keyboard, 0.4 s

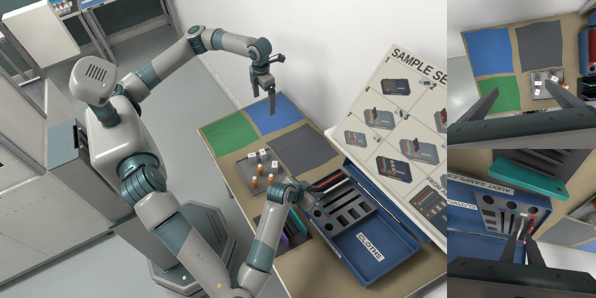R 191 954 516, 58 73 38, -55 0 83, 24. L 33 809 893, 0 100 0, 40 0 -91, 128. Base. Camera 1078, -14 77 63, 98 18 0

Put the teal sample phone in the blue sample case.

R> a13 f1 s8 q12
